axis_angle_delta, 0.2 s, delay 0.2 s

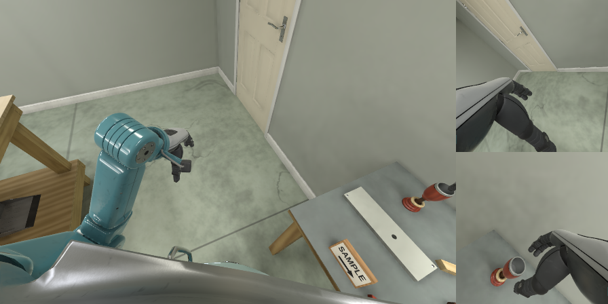R 461 -626 207, 1 -1 -100, 56 -83 1, 66, tips 15 7 125, 24 88 126, 7 88 125. L 368 180 268, 0 0 -100, -100 0 0, 96, tips 15 12 123, 21 -106 124, 4 -106 125. Base. Camera 107 12 676, 60 10 -80, 16 -99 0

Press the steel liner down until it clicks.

right position: -0.8 1.0 1.0; rotation: 0.73 0.67 -0.09 0.3; gripper: 7.0; thumb: 0.0 -0.2 0.0; index: 0.0 0.1 0.0; middle: 0.0 0.1 0.0
left position: 0.0 0.0 0.0
base: 0.0 0.0 0.0
